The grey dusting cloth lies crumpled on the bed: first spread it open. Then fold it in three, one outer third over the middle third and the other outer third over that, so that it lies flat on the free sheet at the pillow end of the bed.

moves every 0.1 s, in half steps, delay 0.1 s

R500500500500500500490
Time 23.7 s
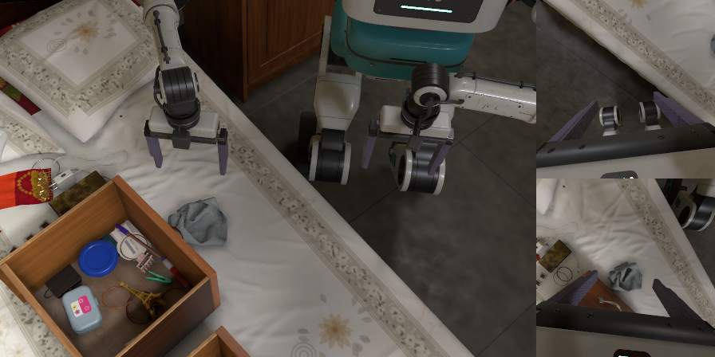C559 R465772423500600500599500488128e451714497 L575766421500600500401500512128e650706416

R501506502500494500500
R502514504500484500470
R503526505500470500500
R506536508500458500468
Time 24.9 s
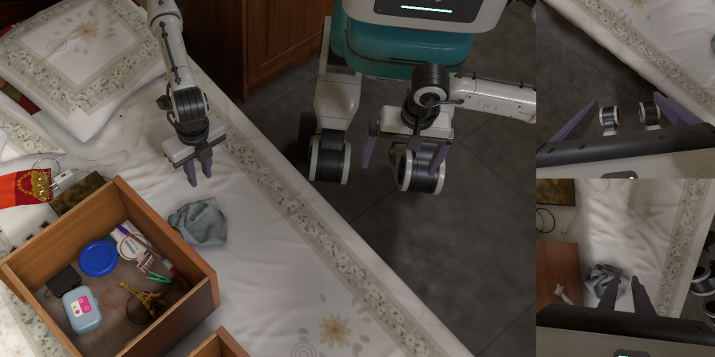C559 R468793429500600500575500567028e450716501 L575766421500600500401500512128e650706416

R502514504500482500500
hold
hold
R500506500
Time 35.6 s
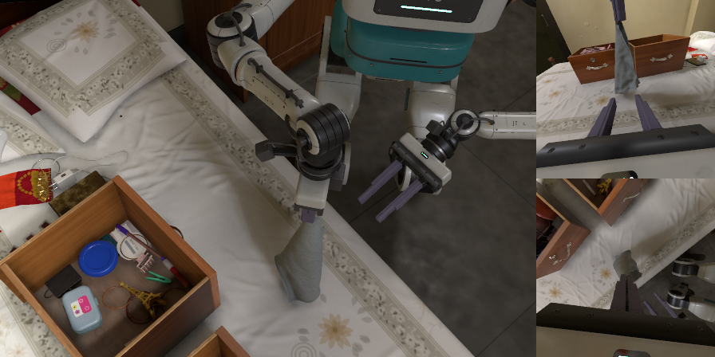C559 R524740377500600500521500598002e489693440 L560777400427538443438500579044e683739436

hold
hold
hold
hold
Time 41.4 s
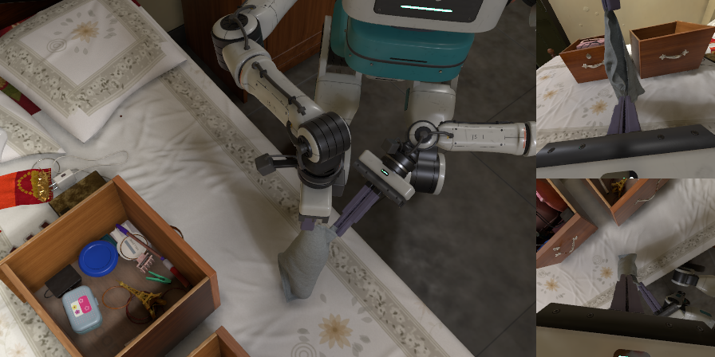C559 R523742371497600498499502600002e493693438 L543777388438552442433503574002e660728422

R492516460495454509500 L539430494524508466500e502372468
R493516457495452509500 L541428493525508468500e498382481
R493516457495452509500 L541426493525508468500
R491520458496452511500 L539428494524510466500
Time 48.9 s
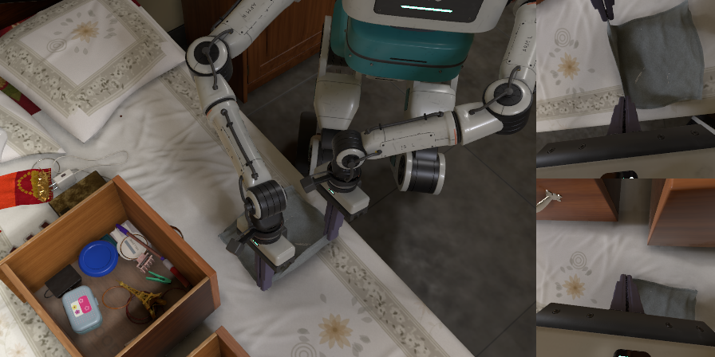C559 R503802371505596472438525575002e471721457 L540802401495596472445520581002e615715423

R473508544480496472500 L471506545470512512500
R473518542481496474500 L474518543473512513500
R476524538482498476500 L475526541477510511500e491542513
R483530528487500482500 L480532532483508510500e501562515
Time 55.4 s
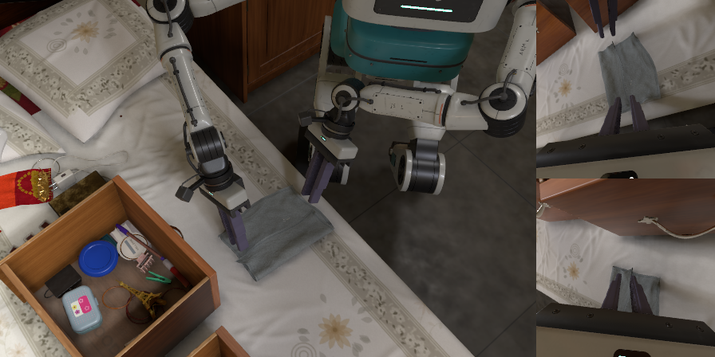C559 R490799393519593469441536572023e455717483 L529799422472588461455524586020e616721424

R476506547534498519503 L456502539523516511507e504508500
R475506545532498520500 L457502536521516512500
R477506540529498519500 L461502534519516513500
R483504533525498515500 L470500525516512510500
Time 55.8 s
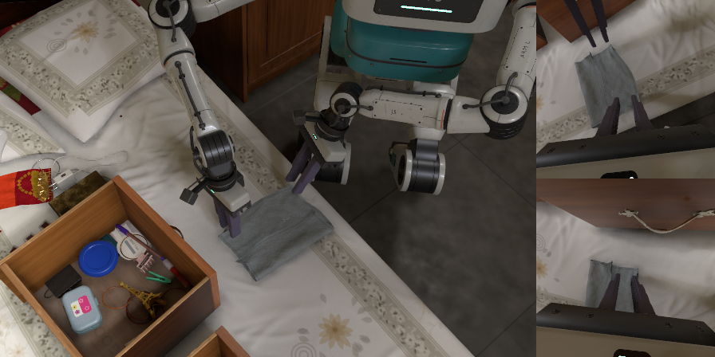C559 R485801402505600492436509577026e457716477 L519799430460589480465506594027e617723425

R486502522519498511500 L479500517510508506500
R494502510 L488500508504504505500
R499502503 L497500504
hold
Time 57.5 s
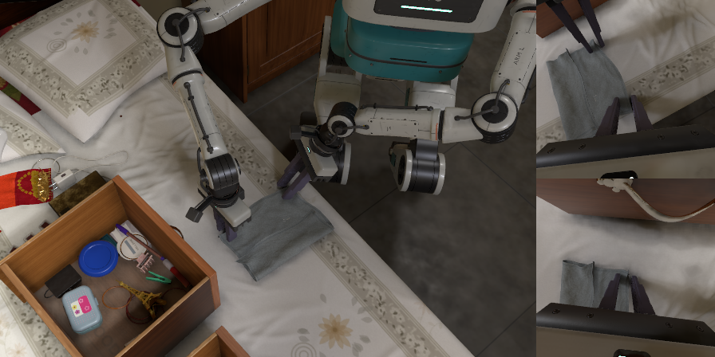C559 R483814405500600500435500576025e460720472 L516813433456589486469500595027e616732428

hold
hold
hold
hold
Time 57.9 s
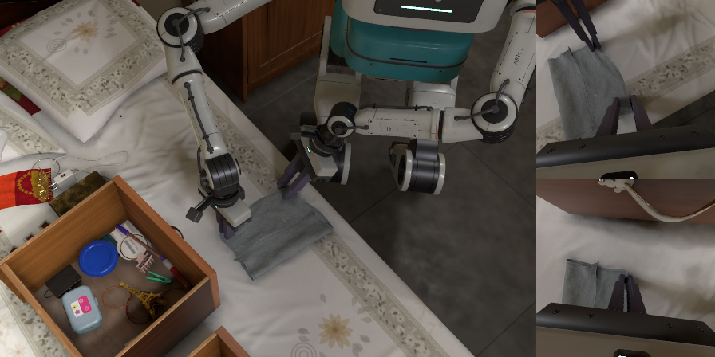C559 R483814405500600499435501576002e460720472 L516813433456589485469500595027e616732428

hold
hold
hold
hold
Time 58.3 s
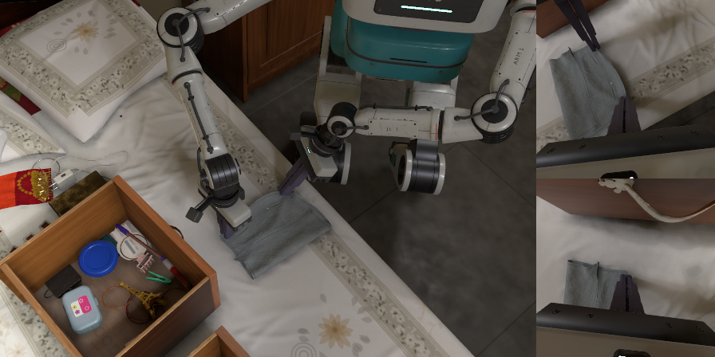C559 R483814405500600499436501576002e460721472 L516813432456589485469500595002e616732428

hold
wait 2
R499502503503500501500 L503502501
R503482496504500505500 L506484495506500499500
R508462489509500509500 L514464487514498498500e520474482
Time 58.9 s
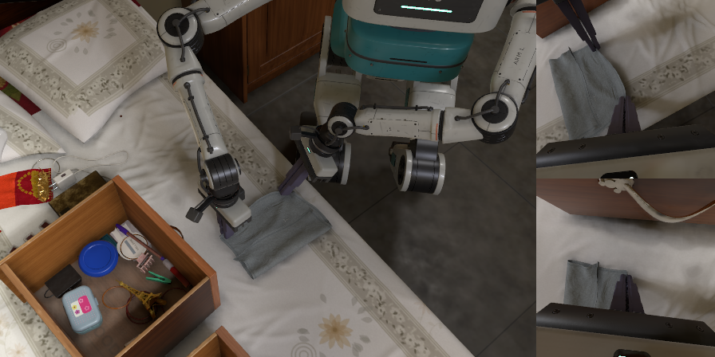C559 R483814405500600501436500577002e461720471 L517813433456589486469499595002e618731428

R518452478516502515500 L524454477524498499500e534470475
R525456468523502520500 L531458467531496500500
R529466464525502524500 L535470461536496501500
R529478464523502524500 L535480463536498501500
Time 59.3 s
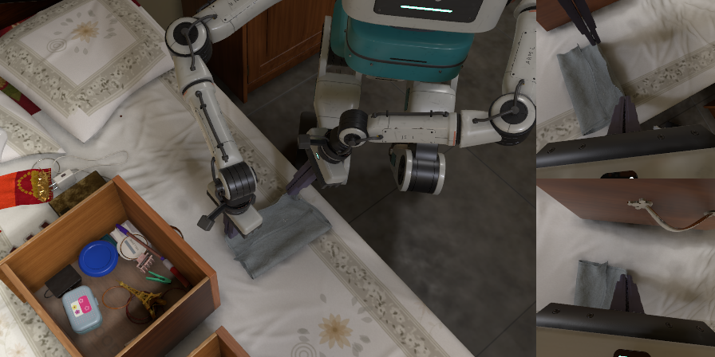C559 R487804399488598514437482576002e472718455 L522803427457590503466481592002e626727423

R529490464517500525500 L535492463538496500500
R529498464510498526500 L537502462538496500500
R527508465505498529500 L537508462535498499500
R527514465499498529500 L536516465536496501500
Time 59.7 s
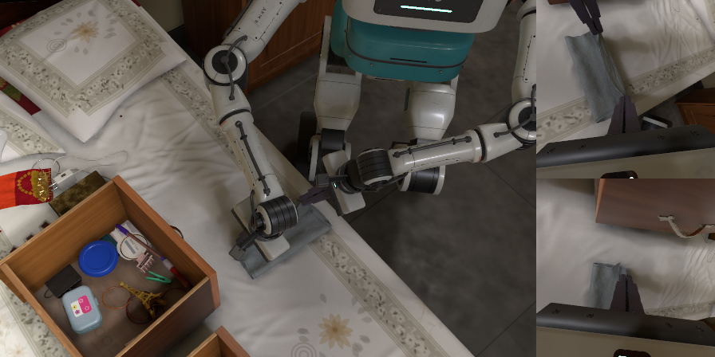C559 R494802391470592525443461573002e492720441 L530802418456586527464456583001e630731424

R526522467493496528500 L530522470531496509500
R522528472491496522500 L527528474524494517500
R514528478490496516500 L521528479518494523500
R509524487490496511500 L514524487510494522500
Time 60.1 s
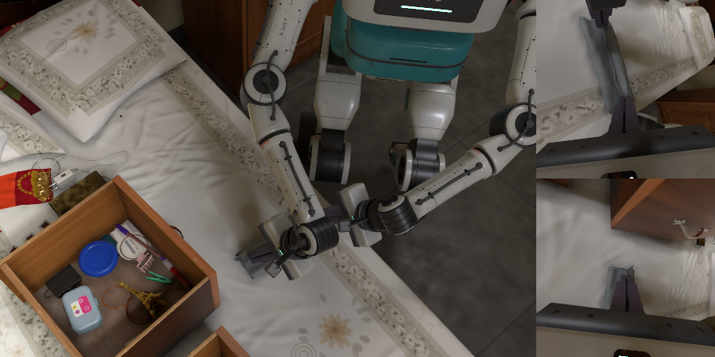C559 R499807385453586521450454573002e506724436 L537807411448574543467436569001e630739427

R505516493 L506514495504496513500
R501506497498500501518 L504506498500498504519
hold
L500500500
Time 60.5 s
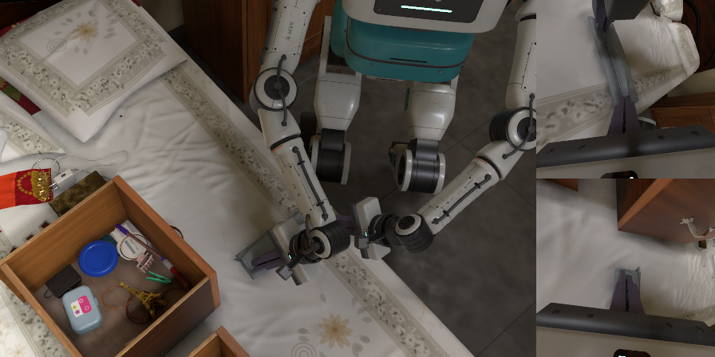C559 R500810383449585517451455575002e508725436 L538809410440567543471431567001e632742429

L500500500
hold
hold
hold
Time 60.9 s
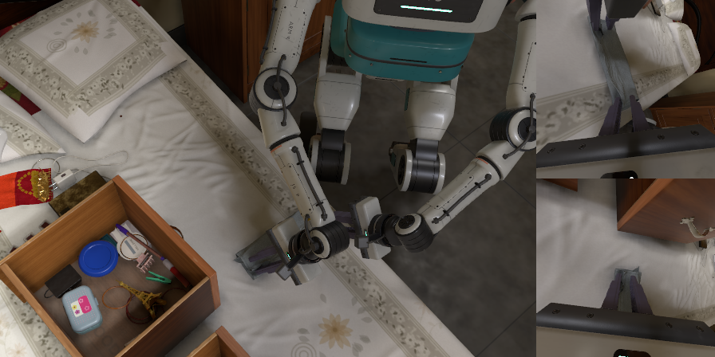C559 R500810383449585517451455575020e508725436 L538809410440568543471431567020e632742429

hold
R508480498 L508482494
R513458496 L519462489
R514446498498500496500 L535444490497498493500
R513452505497500490503 L550438498491498486500e576458470
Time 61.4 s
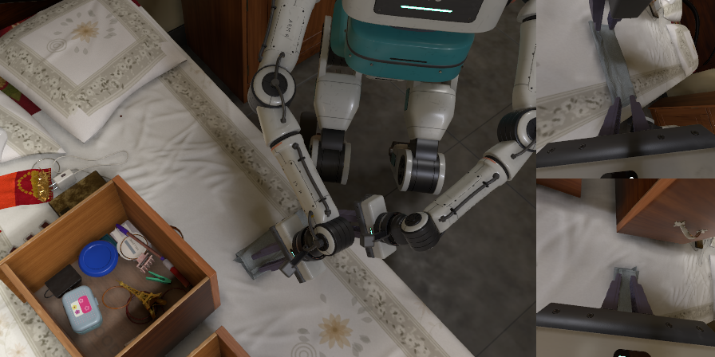C559 R503803383450585516450456575020e505722436 L542802408442569542469433567020e639739426

R505470515495500480500e433470517 L564444518486498476500
R494490525491500473505 L573456536481498465500
R489500528491500471500 L574458544477498462500
R491500527492500470504 L577458545477496462500
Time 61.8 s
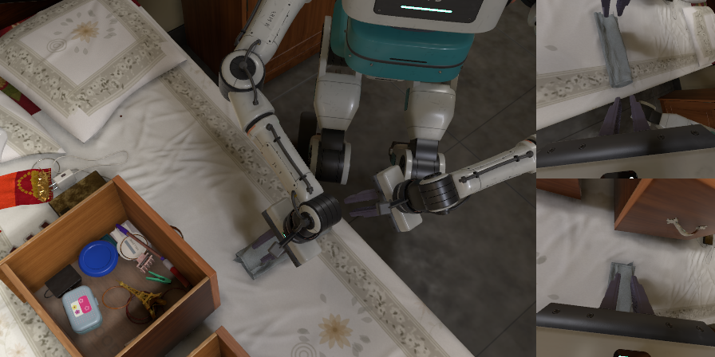C559 R502799387466593511443471577025e488717442 L558791415459586529454453575020e656725420

R491500527492502470500 L579460544477496462500
R489500528491502471500 L578460542477496462500
R491500527491500471500 L575460541477496462500
R492500524491500471500 L573462540477496462500
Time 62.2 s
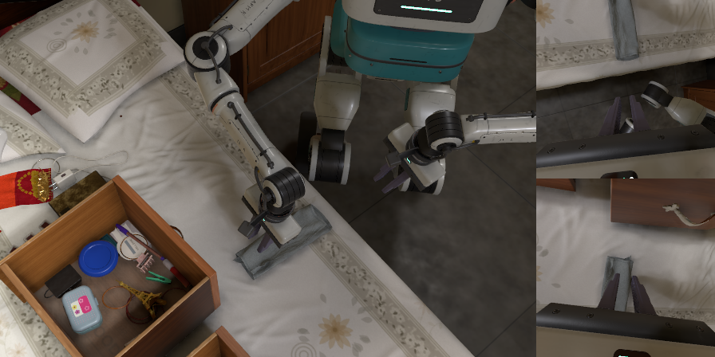C559 R500798393487599504439489578027e472717455 L575782424484598511441482579020e661711418

R493500521494500478500 L558470532482498471500
R494500514496500487503 L539480521488498479500
R498500505498500492500 L520490510
L504496505498500496500
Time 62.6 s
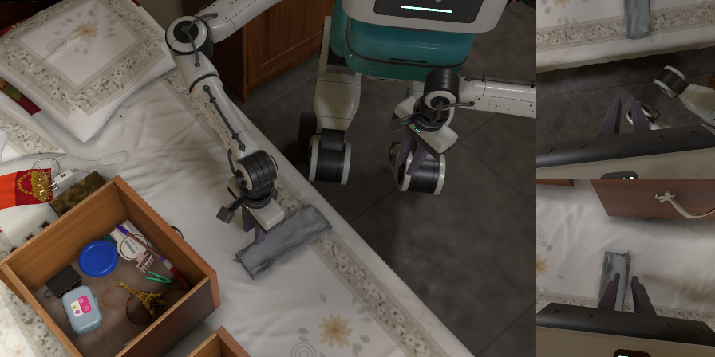C559 R499798396500600500438500579028e466717462 L584777429499600500438500578020e658704417

hold
hold
hold
R500500500
hold
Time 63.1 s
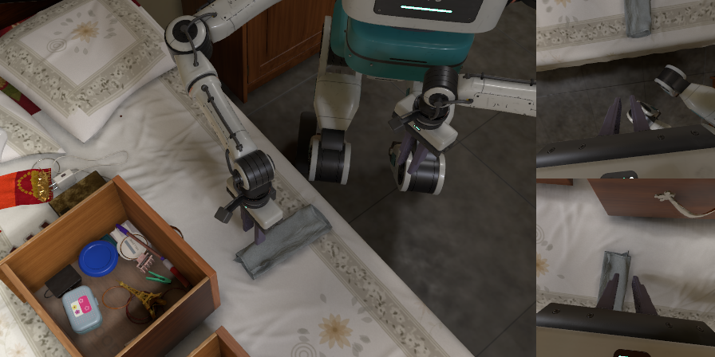C559 R499798396500600500438500579030e466717462 L584777429500600500438500578020e658703417

hold
R501520502
R501540502
R498552501
R498552501
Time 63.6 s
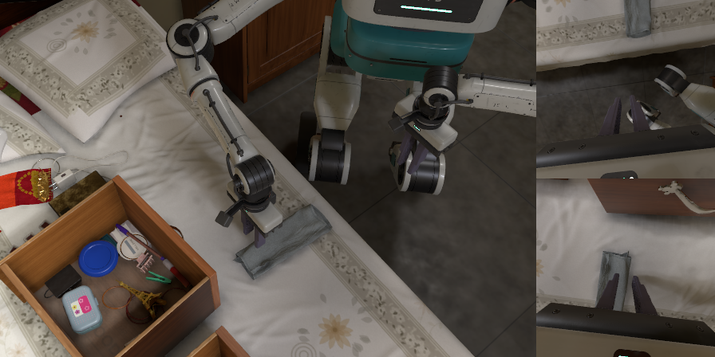C559 R499806397500600500438500579030e467720462 L584777429500600500438500578020e658704417

R498548501
R500540500
R500524500
hold
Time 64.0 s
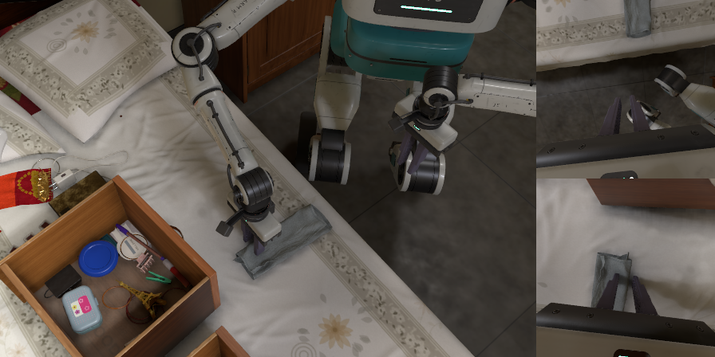C559 R499814397500600501438500579030e468723461 L584777429500600500438500578020e658704417

hold
R500502500500500500470
hold
hold
hold
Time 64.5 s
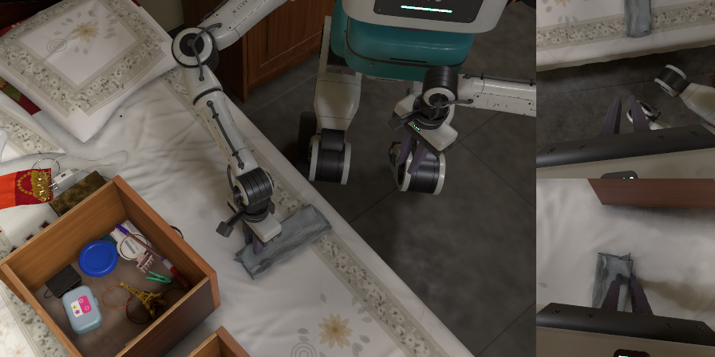C559 R499814396500600500438500579003e468724461 L584777429500600500438500578020e658704417

hold
hold
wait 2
R489502519500514500500
R478502537500530500500e473486531
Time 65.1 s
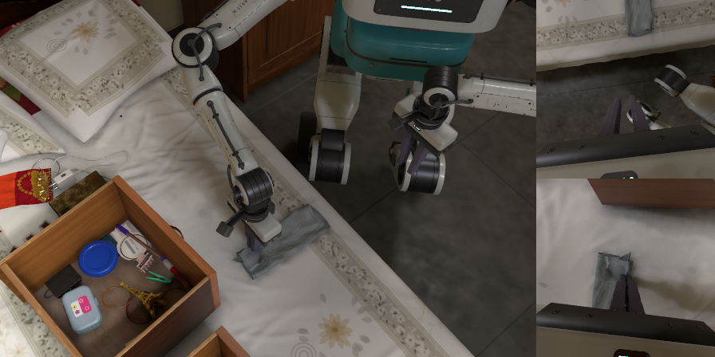C559 R499814397500600500439500579003e467724463 L584777429499600500438500578020e658704417

R468500553500544500500e465486543 L500500500
R462500565503552501500
R458500574502556499500
R457498576502556499500
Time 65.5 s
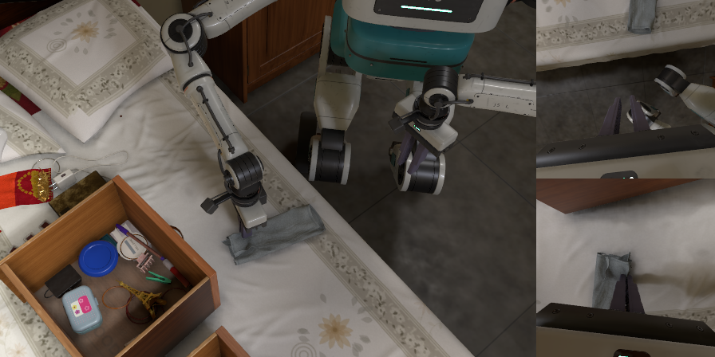C559 R492814409500600499469501595003e459721475 L584777429500600500438500578020e658704417

R455500582502552499500
R451500583502548499500
R450500586502542499500
R452500585502538499500
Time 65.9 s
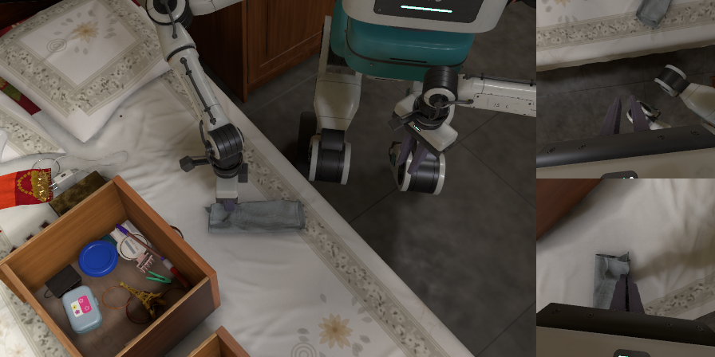C559 R482813424500600499504501600003e453717488 L584777429499600500438500578020e658704417

R452500585501534502500
R450500586501528502500
R450502586502524499500
R452502585502520499500
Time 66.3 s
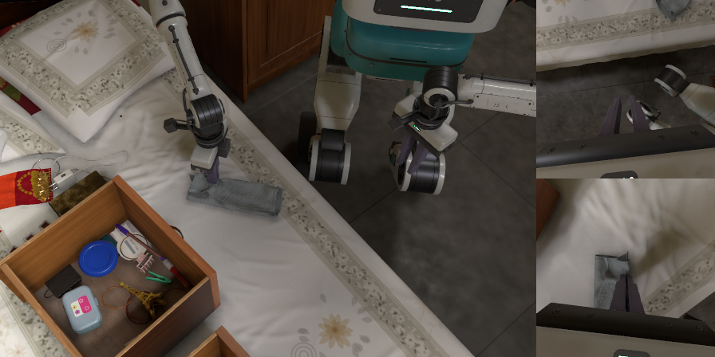C559 R470813446500600500531501595003e449707509 L584777429500600500438500578020e658704417

R452500585502516499500
R450500586500514500500
R450500584500512500500
R452500585500510500500e515462559
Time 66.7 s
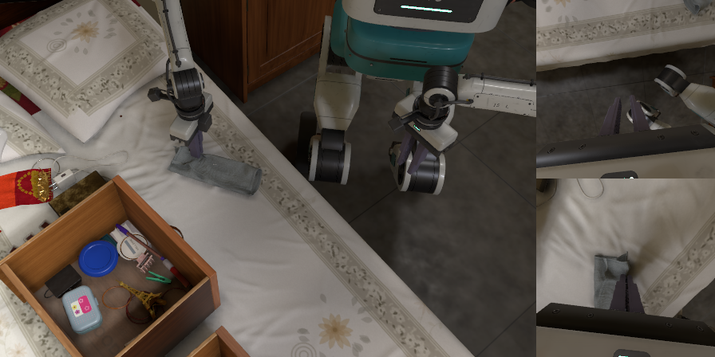C559 R459813465500600500543500590003e451696523 L584777429500600500438500578020e658704417

R450500584500510500500
R451502583502508499500
R452502585502506499500
R453500582501506502500
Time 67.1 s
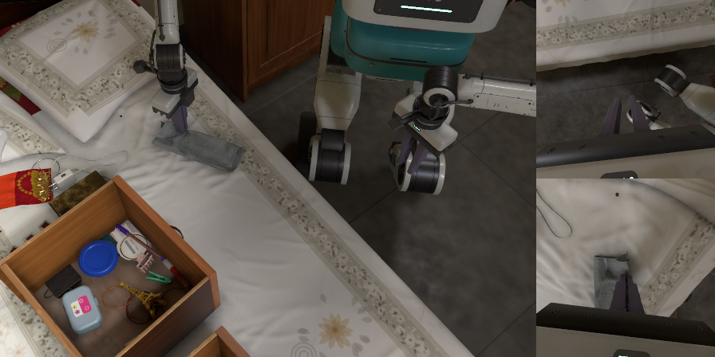C559 R449813483501600500549500587003e455689534 L584777429500600500438500578020e658704417

R460500570501504502500
R471500550
R484500526502502499500
R495500507500502500527
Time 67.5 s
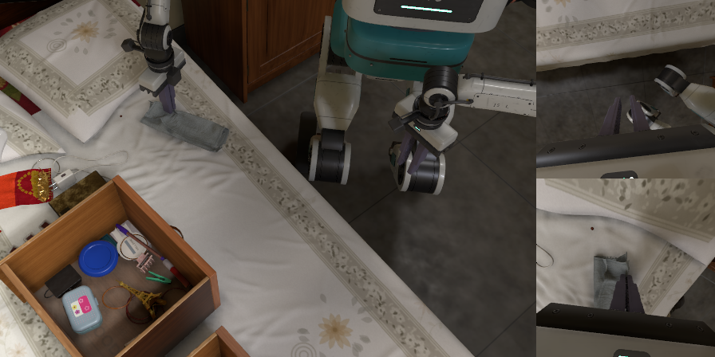C559 R441813497500600500551500586003e457685538 L584777429500600500438500578020e658704417

hold
hold
hold
hold
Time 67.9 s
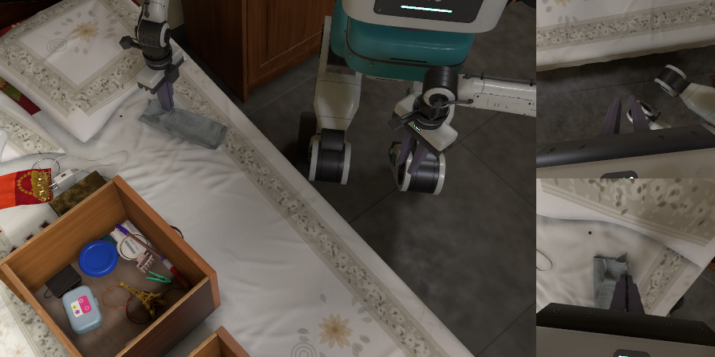C559 R441813497500600500551500586021e457685538 L584777429500600500438500578020e658704417

hold
hold
hold
R500480500
R502458499
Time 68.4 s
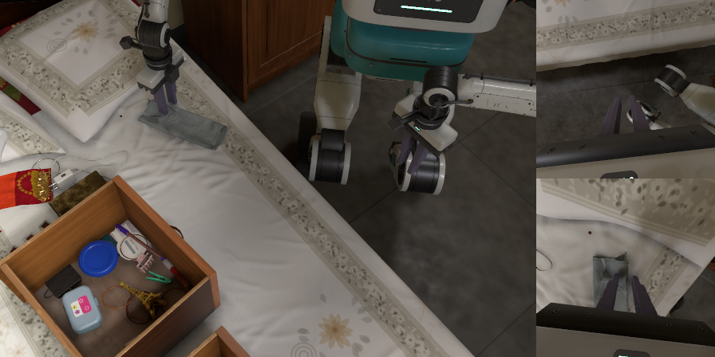C559 R441812497500600500551500586030e458684539 L584777429500600500438500578020e658704417

R504442498e524478535
R512434497e528472535
R528432489e527468529
R547434482e526468523
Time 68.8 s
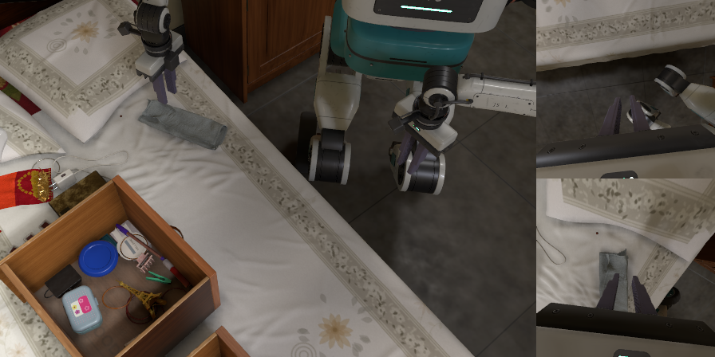C559 R444798496500600500551500586030e463677546 L584777429500600500438500578020e658703417

R560438473e523476520
R570442471
R574442469
R572444470
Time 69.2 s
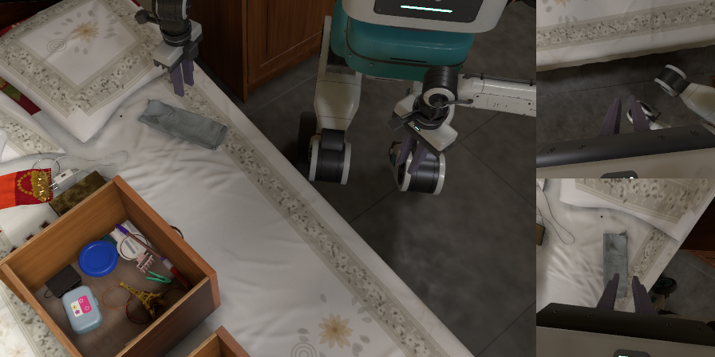C559 R459784490499600500551501586030e468672550 L584777429500600500438500578020e658703417

R572444470
R568448471
R554460478
R535472485
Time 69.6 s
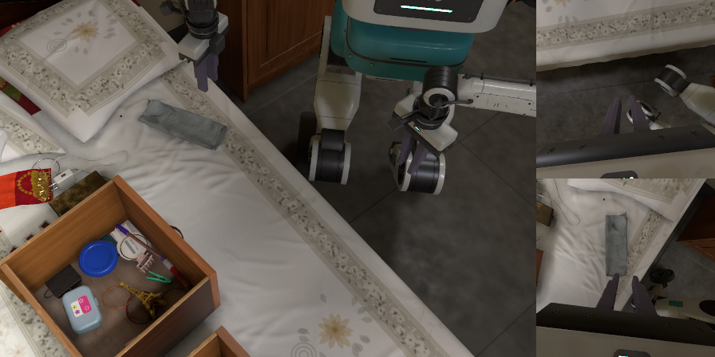C559 R473773484499600500551501586030e470670550 L584777429500600500438500578020e658703417

R518486491
hold
hold
hold
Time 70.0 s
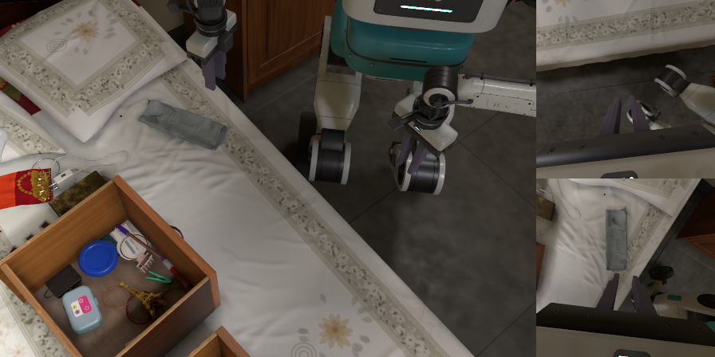C559 R475771483500600500551500586030e469670550 L584777429500600500438500578020e658703417

hold
hold
hold
hold
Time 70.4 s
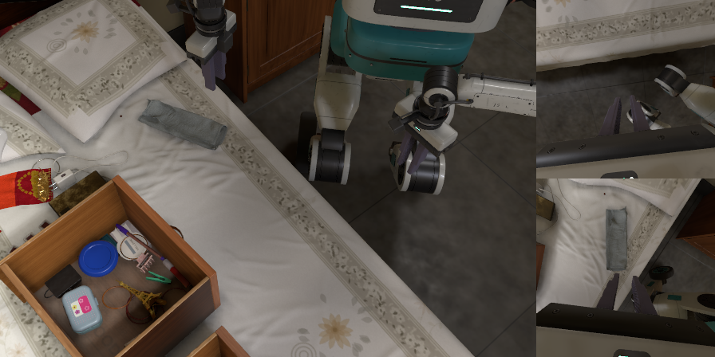C559 R475771483500600500551500586030e469670550 L584777429500600500438500578020e658703417

hold
hold
hold
hold
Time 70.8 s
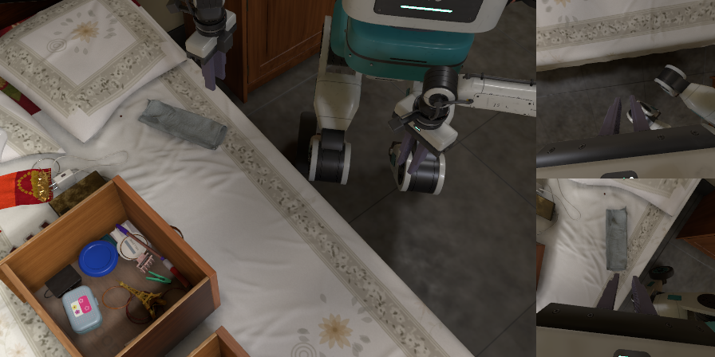C559 R475771483500600500551500586030e469670550 L584777429500600500438500578020e658703417

done
